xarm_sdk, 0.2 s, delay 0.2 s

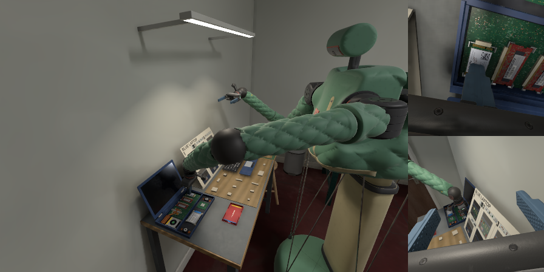R 636 -443 473, 62 77 -14, 78 -63 2, 110. L 844 54 28, 13 -5 -99, 32 95 0, 0. Base. Camera 584 938 771, 15 -91 -38, -99 -14 -6
right.set_servo_cartesian([635.7, -443.4, 473.4, 172.2, -81.7, 58.8])
right.set_gripper_position(850)
left.set_servo_cartesian([843.7, 53.9, 28.1, -179.8, 7.8, 161.2])
left.set_gripper_position(0)
base.move(0.0, 0.0, 0.0)

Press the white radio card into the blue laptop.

right.set_servo_cartesian([634.7, -441.6, 474.6, 171.2, -81.7, 59.8])
left.set_servo_cartesian([842.7, 54.6, 18.4, -179.7, 7.8, 161.2])
base.move(0.1, -0.1, 0.0)
